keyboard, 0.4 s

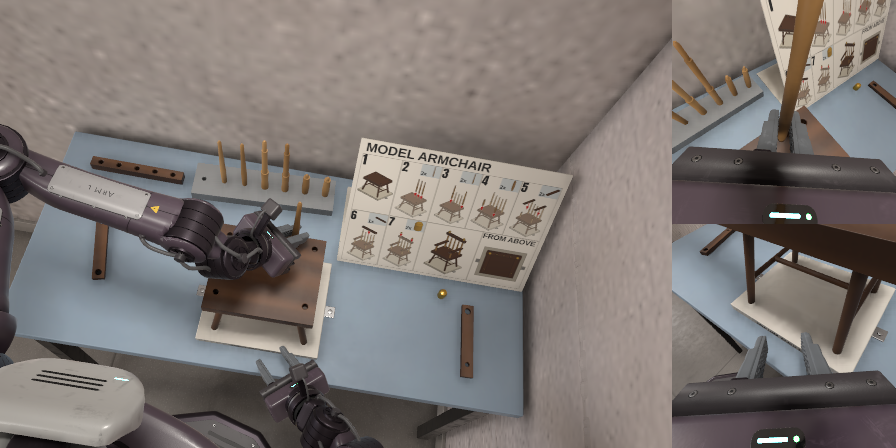R -3 1118 253, -43 58 69, 85 0 53, 40. L 32 980 456, 58 63 51, 67 -1 -75, 12. Base. Camera 1191, 9 89 44, 99 -10 0

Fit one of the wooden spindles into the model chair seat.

L> f4 z15
